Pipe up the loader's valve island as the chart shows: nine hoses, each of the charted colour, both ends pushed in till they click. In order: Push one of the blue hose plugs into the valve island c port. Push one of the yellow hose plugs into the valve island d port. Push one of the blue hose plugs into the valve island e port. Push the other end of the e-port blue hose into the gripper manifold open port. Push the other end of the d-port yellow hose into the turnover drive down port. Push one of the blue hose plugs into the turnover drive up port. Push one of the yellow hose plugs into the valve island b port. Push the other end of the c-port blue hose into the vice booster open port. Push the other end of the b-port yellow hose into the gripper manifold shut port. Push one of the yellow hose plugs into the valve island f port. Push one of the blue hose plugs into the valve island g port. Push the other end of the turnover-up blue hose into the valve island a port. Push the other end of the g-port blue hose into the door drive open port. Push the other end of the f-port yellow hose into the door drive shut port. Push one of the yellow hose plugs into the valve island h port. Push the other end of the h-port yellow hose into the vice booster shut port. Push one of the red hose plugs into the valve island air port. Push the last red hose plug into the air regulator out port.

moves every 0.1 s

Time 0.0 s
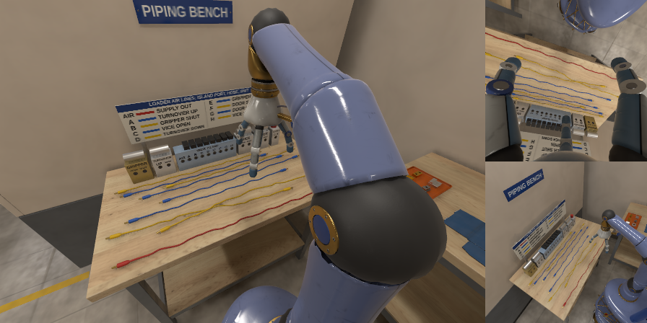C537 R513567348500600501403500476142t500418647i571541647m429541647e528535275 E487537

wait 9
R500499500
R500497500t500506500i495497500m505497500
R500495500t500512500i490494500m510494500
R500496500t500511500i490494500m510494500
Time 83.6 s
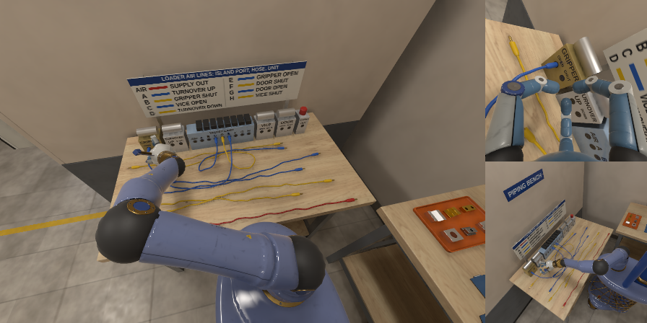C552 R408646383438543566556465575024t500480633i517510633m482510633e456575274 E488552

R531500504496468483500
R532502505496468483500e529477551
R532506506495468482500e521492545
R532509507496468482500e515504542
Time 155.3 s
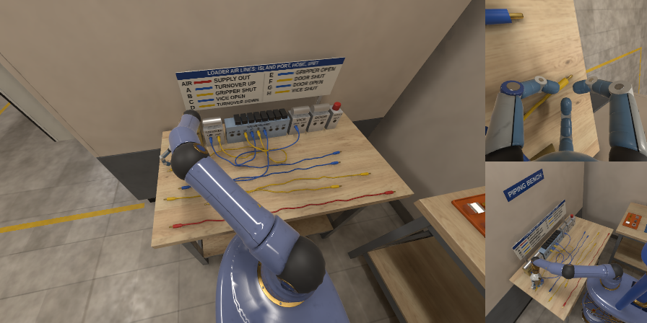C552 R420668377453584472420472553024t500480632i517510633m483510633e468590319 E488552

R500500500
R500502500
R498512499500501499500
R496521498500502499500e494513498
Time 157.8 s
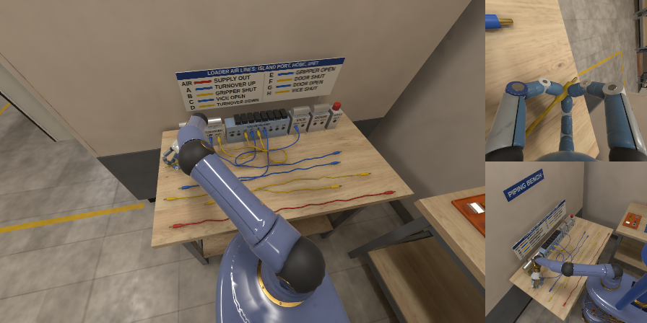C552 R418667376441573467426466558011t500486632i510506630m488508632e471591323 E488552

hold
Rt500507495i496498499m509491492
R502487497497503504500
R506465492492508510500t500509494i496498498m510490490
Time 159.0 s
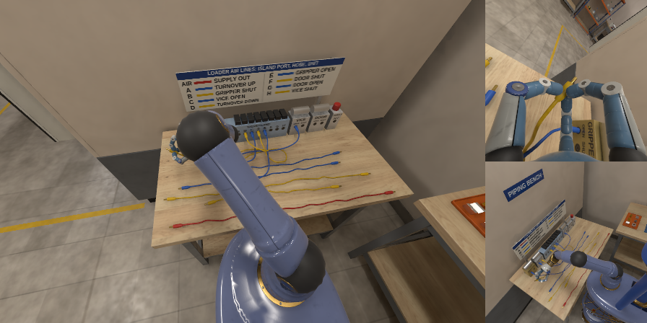C552 R430639372408539503491471595009t500486633i508504629m488508633e483559310 E488552

R520498506492528503500t500514489i493496498m516486483e505483480
R519502507492528502500i493496497m516485482e504486481
R518506510491528502500t500515488m517485481
R516510513490528501500t500516487i493496497m517485480
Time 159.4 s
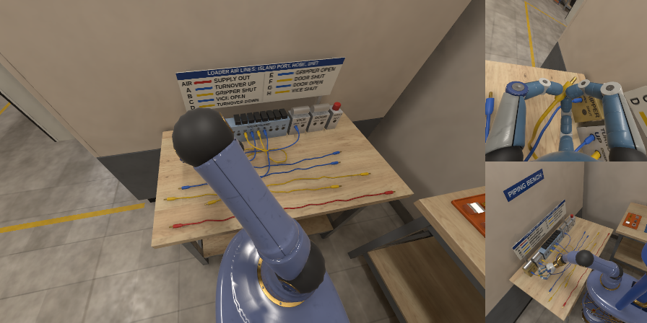C552 R440639377416537540538486592009t500486633i508504629m488507633e485552302 E488552

R515515516489527501500m518484479
R513520518488527500500t500516486i493496498e491503492
R511527523486526500500e486510498
R507533528484524500500i494497499e486516507
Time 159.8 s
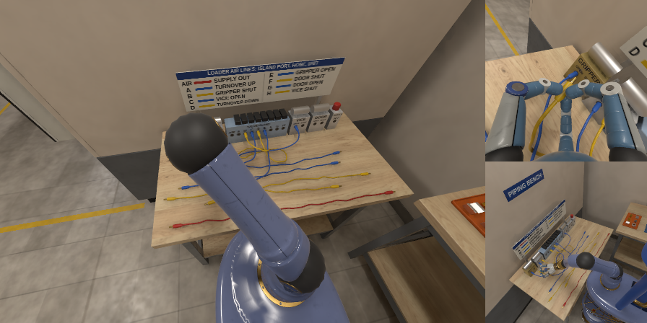C552 R446648386436546562571503571008t500486633i507504629m488507633e482553300 E488552

R503534530484520500500e489518515
R499532528487512499500t499515487i496497500m517485480
R498522520492506499500i496497501
R499510510496502499500i497498501
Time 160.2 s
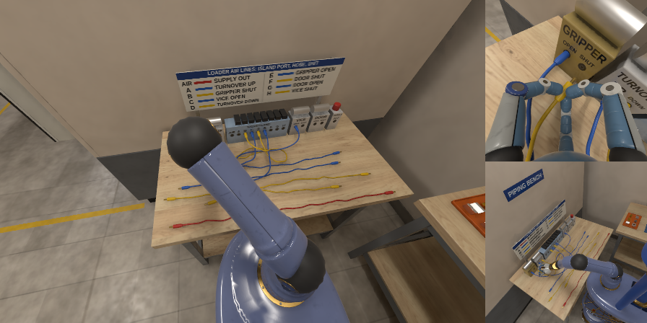C552 R447662397449558564583515553008t500486633i507504629m488507633e479561307 E488552

Rt499515487
R500499500500500500500t499514488i500499503m515485482
Rt499511490i501500503m512487486
hold
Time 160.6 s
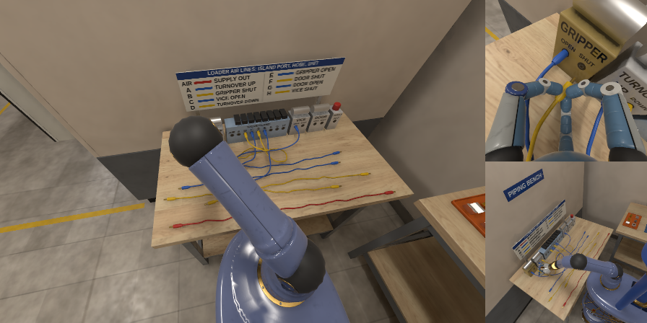C552 R447662398450559563584515552009t500486633i508504629m488507633e479561308 E488552

hold
R497500505t499513490m513487485
R495499510t499513489m514487484
R495499513
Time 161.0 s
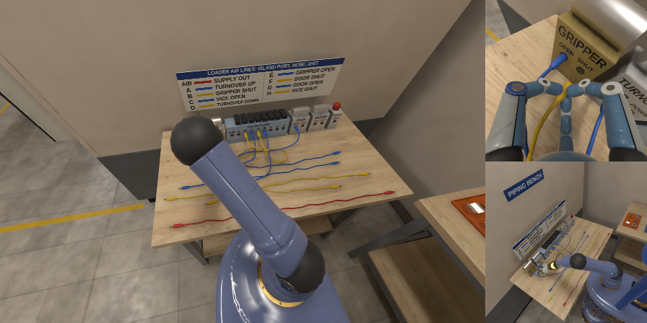C552 R446662401450559563584515553010t500486632i509505630m488507633e480561309 E488552

R496498512
R497499507
R499499502
hold
hold
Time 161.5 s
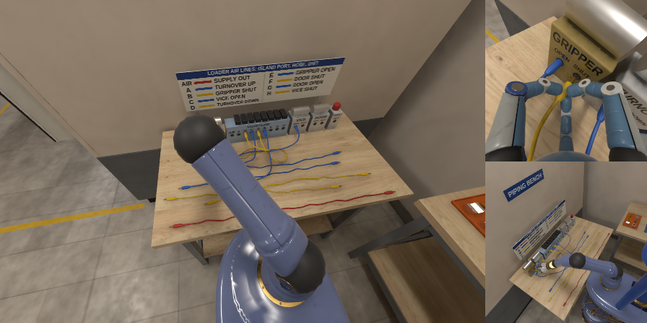C552 R445661403450559563584515553010t500486632i509505630m488507633e480562311 E488552

R500499502
R500499504
R500500505
R499500506e498504502
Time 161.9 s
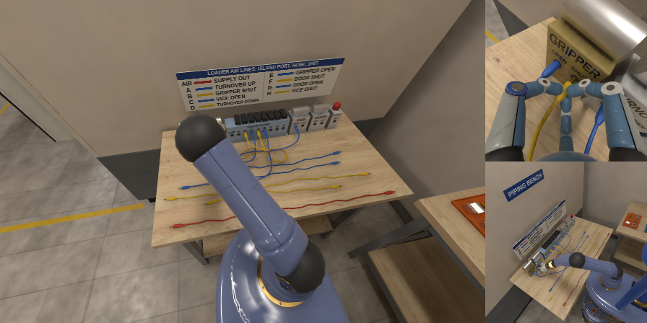C552 R445661405450559563584515553010t500486632i509505630m488507633e480563312 E488552

hold
hold
R500500501t499514488i498499501m516485481
Ri499499501m515486482
R499500501501501500500t499516487i497498500m517485480
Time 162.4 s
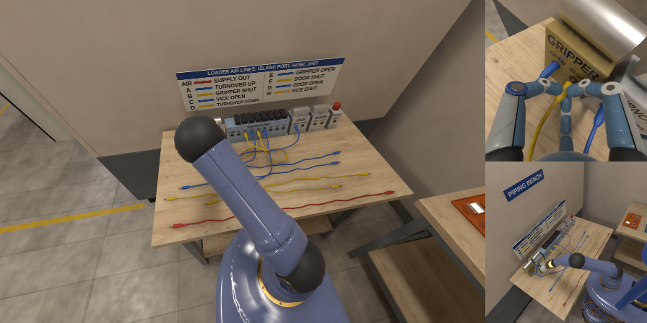C552 R445661405450559563584515553010t500486632i509505630m488507632e480563312 E488552

R498502501509506502500t499517486i495497499m518484479
R498502501519512504500t499516486
R498501501524515504500t499516486e446545463
R500499501523515504500t499517485m519484477
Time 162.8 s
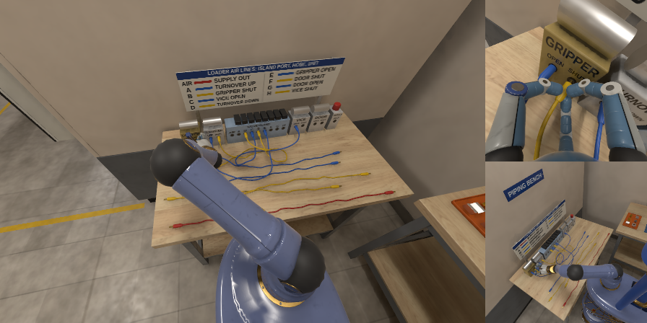C552 R444661406457541581590509543009t500486632i509504631m488507632e465574303 E488552

R500498503512507502500t499517486i494496497
R500498505500500499500
R500498507497498499500t500517489i482491482m522487482
R499499509
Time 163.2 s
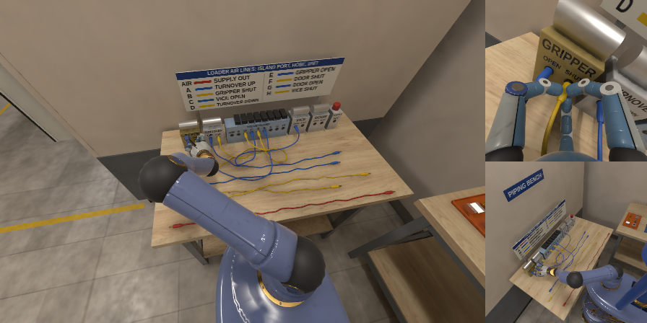C552 R443661407461535585592507540009t500486632i509504631m488508632e461578300 E488552

R498499510
R498499511i484491486m522486481
Rt500517488i486492488m522486480
R499500506
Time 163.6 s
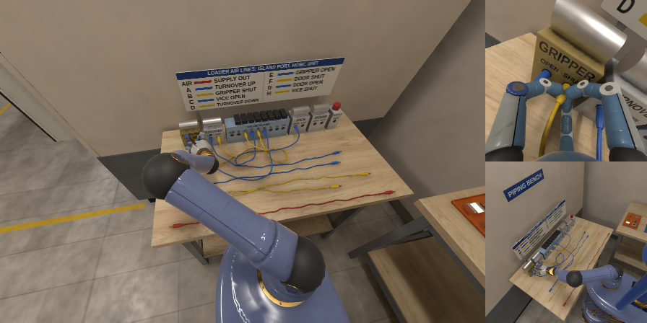C552 R443661409460535585591507540008t500486632i506503628m488508633e462578302 E488552

R500500501
R501500496
R502500496
Rt500515488i487493489m520487481
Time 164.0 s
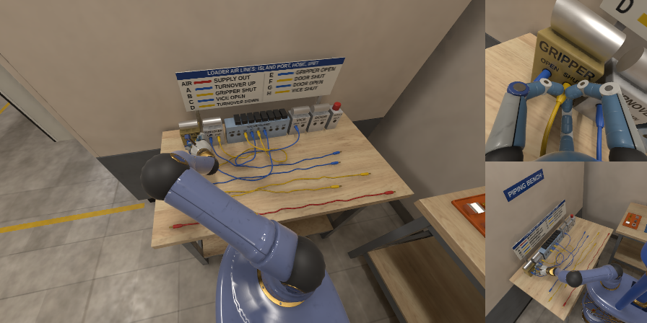C552 R443661408460535585591507540007t500487633i506503628m488508634e462578301 E488552

Rt500517487i485492488m522485479
R501500497i485492487
hold
Rt500513490i489494491m517488485
Rt500505497i496498497m506496495
R501500496t500499500i501500500m499500500
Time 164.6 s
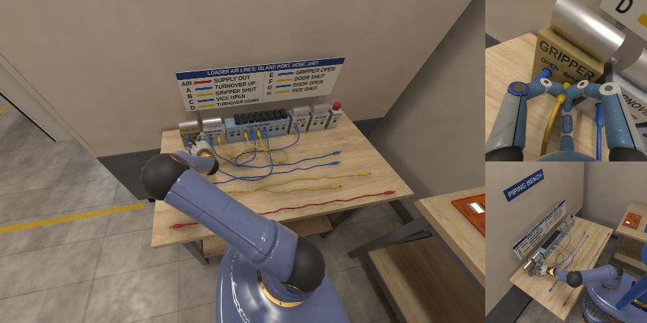C552 R444661408461534585592507540007t500487634i506503629m489509634e462578301 E488552

R502499494t500498500i501501500m499500500
R504497491t500498499i502501500m498500499e499496494
R508491489t500498499i503502500m498501499e502490492
R511484488500498499500t500495499i506503501m495502499e507482492
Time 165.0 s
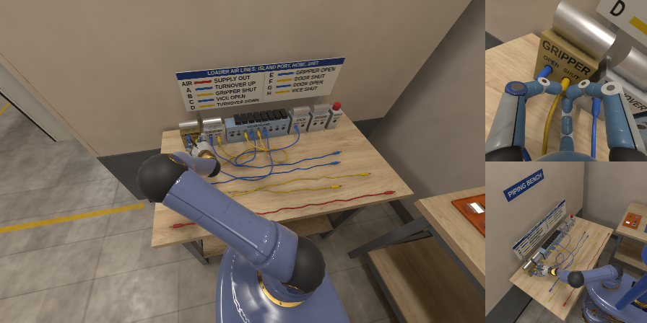C552 R446658404460535585591507540012t500484633i508505628m486510634e462576299 E488552

R513475482501490495500i508505502e515471493
R513468473502481491500i507504503m497500499e524461494
R516472467503474488500i505503503e529463500
R519481465504469485500e529470505
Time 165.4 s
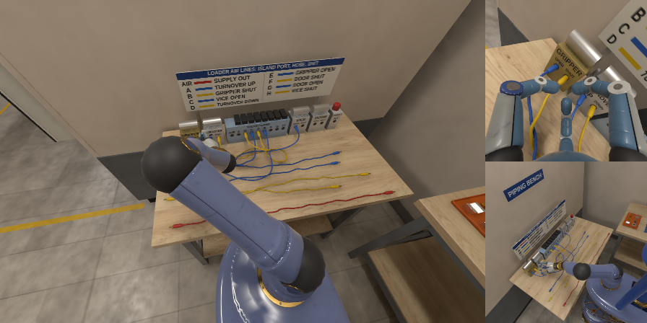C552 R452647391442539572575491565023t500480633i516509632m483510633e471562296 E488552

R520490464504467484500e526479509
R521495463503466485500e522485510
R522499464503465485500e518490511
R522502464503465484500e514494510
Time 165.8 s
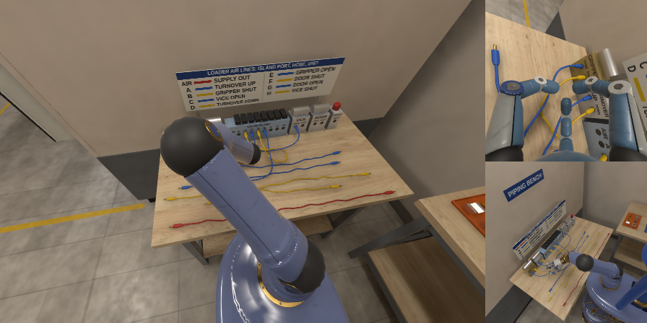C552 R460645376426550546538475589024t500480633i517509632m483510633e480554299 E488552

R521505464503465484500e509497508
R521507465503466484500e504500506
R521510467503466484500e499502505
R521513467503466483500e496504503
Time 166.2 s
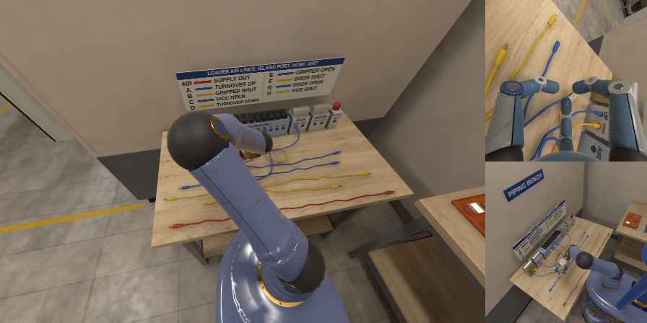C552 R469649360426566511484466593024t500480633i517509632m483510633e483553301 E488552

R520516469503466483500e492507501
R517519472503468485500e489510500
R513522479503474487500e487512501
R510522486502481490500e487513502
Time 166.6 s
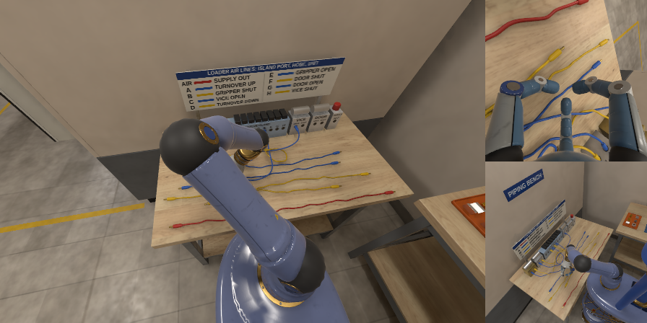C552 R477657347443581486439470573024t500480633i517509632m483510633e479557301 E488552

R505513493501489495500
R501504498500496498500
hold
hold
